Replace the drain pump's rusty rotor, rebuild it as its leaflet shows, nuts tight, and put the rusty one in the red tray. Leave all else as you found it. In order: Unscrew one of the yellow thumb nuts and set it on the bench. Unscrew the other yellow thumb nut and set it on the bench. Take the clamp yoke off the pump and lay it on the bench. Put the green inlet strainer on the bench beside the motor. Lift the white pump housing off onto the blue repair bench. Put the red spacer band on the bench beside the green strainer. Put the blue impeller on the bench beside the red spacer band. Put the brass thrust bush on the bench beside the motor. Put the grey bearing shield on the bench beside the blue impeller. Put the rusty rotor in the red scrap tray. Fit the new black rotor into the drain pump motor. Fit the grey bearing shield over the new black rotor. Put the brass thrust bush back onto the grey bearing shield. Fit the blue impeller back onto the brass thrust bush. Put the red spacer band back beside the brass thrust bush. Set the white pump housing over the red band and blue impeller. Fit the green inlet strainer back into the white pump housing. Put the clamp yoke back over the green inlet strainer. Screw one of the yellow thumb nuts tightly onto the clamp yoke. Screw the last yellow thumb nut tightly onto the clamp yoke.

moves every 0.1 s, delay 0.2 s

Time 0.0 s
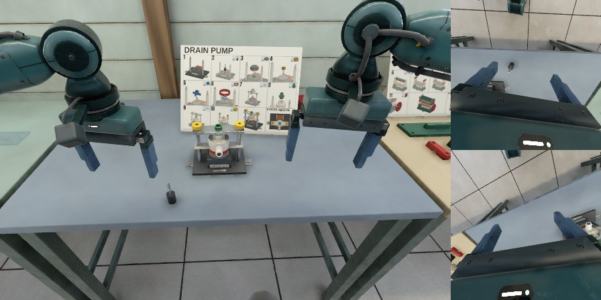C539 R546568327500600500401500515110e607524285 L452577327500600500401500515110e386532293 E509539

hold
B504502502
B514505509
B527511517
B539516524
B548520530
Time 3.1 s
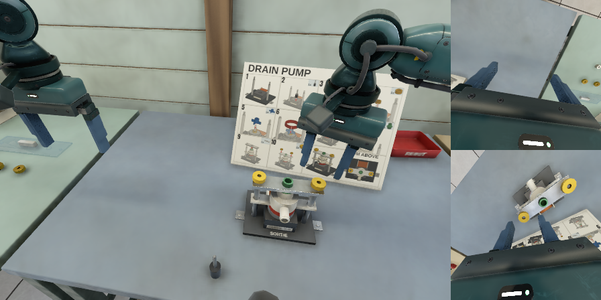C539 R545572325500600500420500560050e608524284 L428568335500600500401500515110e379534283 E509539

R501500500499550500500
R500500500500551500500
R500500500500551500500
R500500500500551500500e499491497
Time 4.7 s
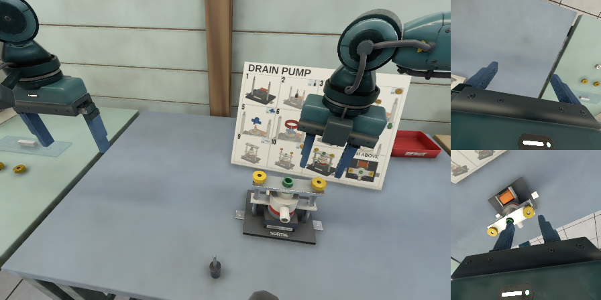C539 R545572325500600500585500448050e605511281 L428568335500600500401500515110e379534283 E509539

hold
hold
hold
hold
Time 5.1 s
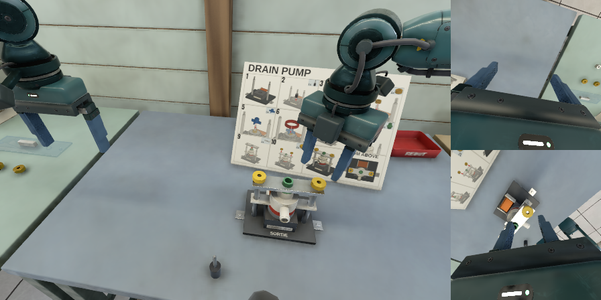C539 R545572325500600500568500427050e605510281 L428568335500600500401500515110e379534283 E509539

hold
R500500499
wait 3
R502508500500500500489
R504516500e503503500
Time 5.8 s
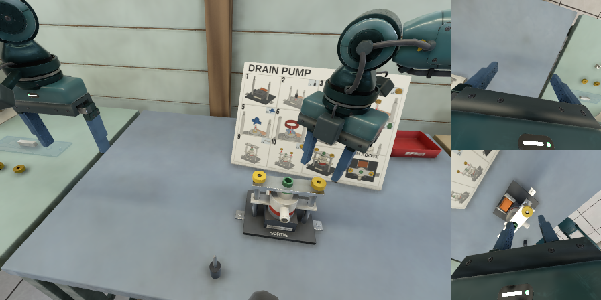C539 R545572325500600500568500427050e605510281 L428568335500600500401500515110e379534283 E509539

R505520500
R505519501
R503517500
R501514500
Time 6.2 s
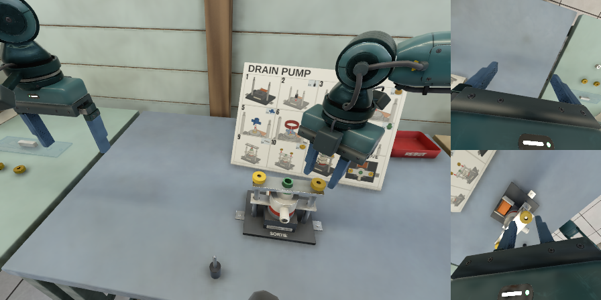C539 R546579325500600500568500427039e605512281 L428569335500600500401500515110e379534283 E509539

R500509500
hold
hold
R500499500500500500461
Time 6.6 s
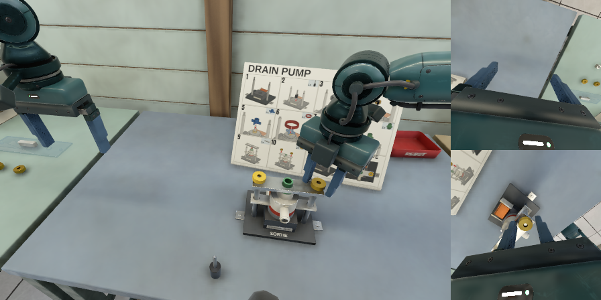C539 R547584325500600500568500427039e606514282 L428569335500600500401500515110e379534283 E509539

hold
hold
hold
R500500499500496500500
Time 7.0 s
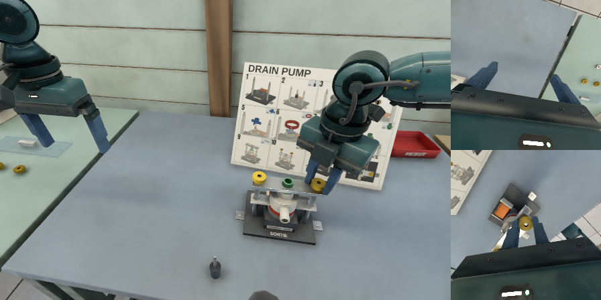C539 R547584325500600500568500427027e606514282 L428569335500600500401500515110e379534283 E509539

R500500500500478500500
R500500499500458500500
R500500499501449500500
R500500499501448500500
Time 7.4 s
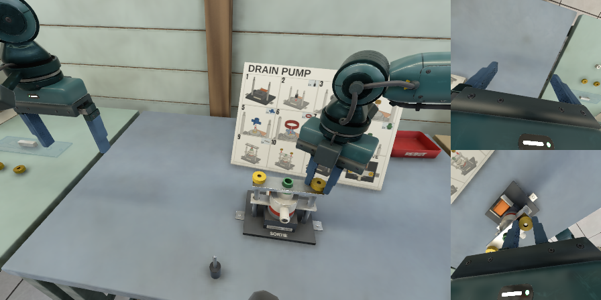C539 R547584325500600500583500444026e606515282 L428569335500600500401500515110e379534283 E509539

R500500500500448500500e501505501
R500500500500447500500
R500500499500446500500
R500500499500447500500
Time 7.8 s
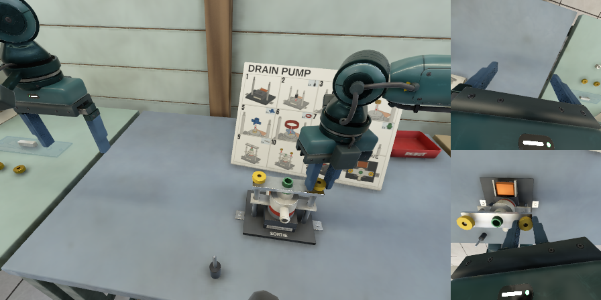C539 R547583325500600500598500520026e607518282 L428569335500600500401500515110e379534283 E509539

R500500499500448500500
R500500499500448500500e500503501
R499500499500447500500
R499500499500447500500
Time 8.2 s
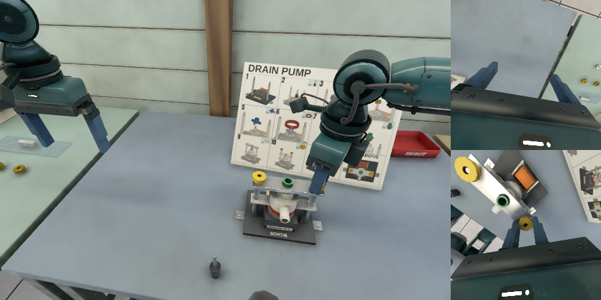C539 R547583325500600500555500584026e608522283 L428568335500600500401500515110e379534283 E509539

R499500499500447500500
R499500499500447500500
R499500499500448500500e502505500
R499500499500447501500
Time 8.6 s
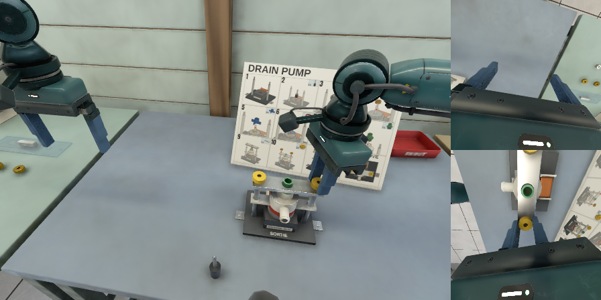C539 R547583325500600500479500598026e609524283 L428569335500600500401500515110e379534283 E509539

R499500499500447501500
R499500499500447501500e501503500
R499500499500447501500
R499500499500447501500
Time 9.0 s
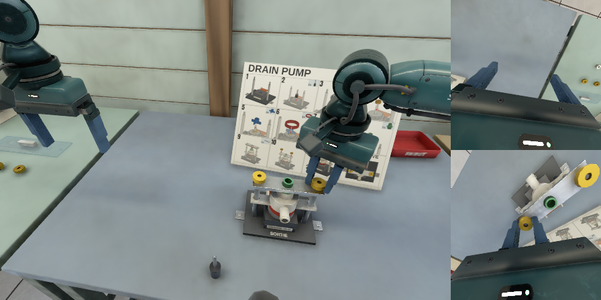C539 R547583325500600500415500553026e609527284 L428569335500600500401500515110e379534283 E509539

R499500499500447501500
R499500499500447501500e502503499
R500500499500447501500
R500500499500451501500
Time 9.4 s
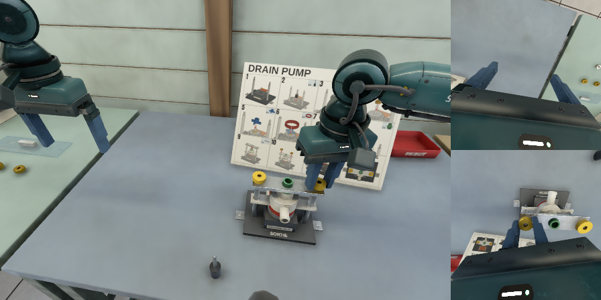C539 R547583325501600500403501477026e609529284 L428569335500600500401500515110e379534283 E509539

R500500499500468501500
hold
hold
hold
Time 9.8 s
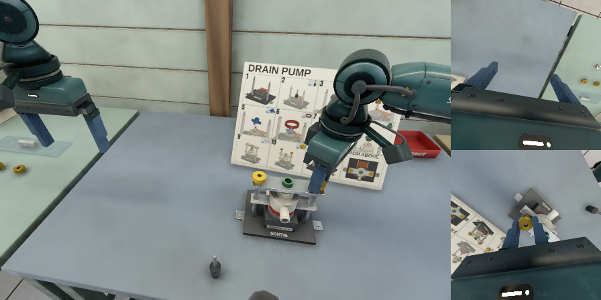C539 R547583325500600501431500428026e610530284 L428568335500600500401500515110e379534283 E509539

R500500499499523500510
R500500499499546500508e500494499
R500500499499555500500
R500500500500556500500
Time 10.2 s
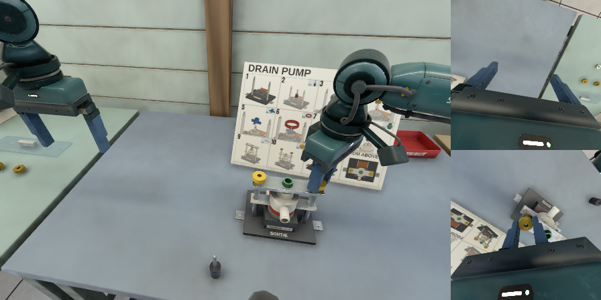C539 R547583325500600500416500445031e610530284 L428568335500600500401500515110e379534283 E509539

R500500500500555500500
R500500500500555500500e499493499
R500500500500556500500
R499500500500556500500
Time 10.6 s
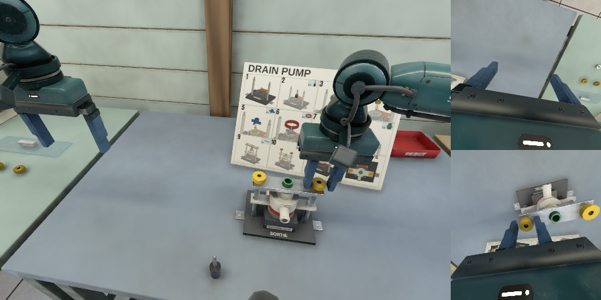C539 R547583325500600500403500525034e609528284 L428569335500600500401500515110e379534283 E509539

R499500500500556501500
R500500500500555500500e500493498
R501500500500555500500
R500499500500555500500
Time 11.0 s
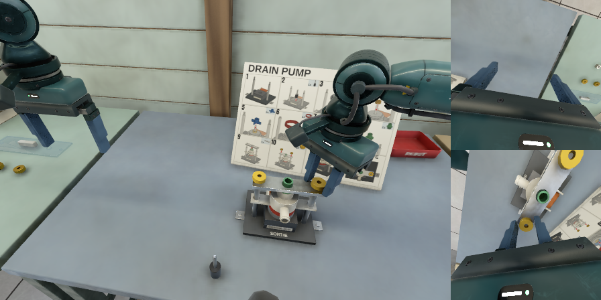C539 R547583325500600500454500589034e609526283 L428569335500600500401500515110e379534283 E509539

R500500500500555500500
R500500500500555500500e498492499
R500500500500555500500
R500500500500556500500
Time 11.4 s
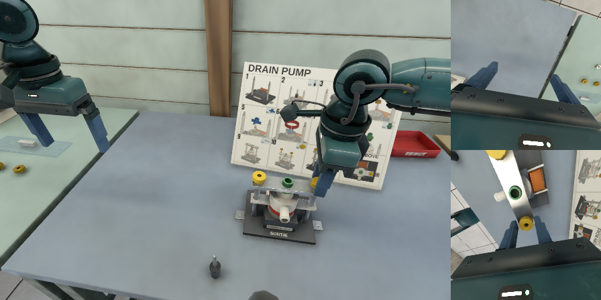C539 R547583325500600500535500594034e609523283 L428568335500600500401500515110e379534283 E509539

R500500500500556500500e498492499
R500500500500555500500
R500500500500555500500
R500500500500555500500e498492498
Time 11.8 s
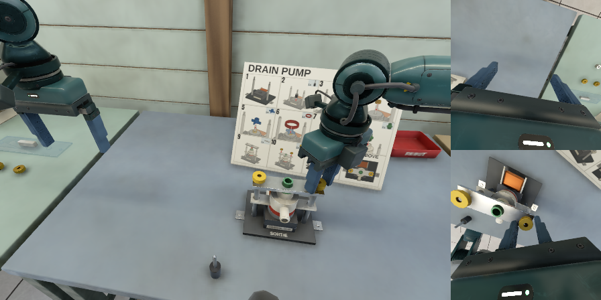C539 R547583325500600500593500537034e608520283 L428568335500600500401500515110e379534283 E509539

R500500500500556500500
R500500500500555500500
R500500500500555500500e497490498
R500500500500556500500
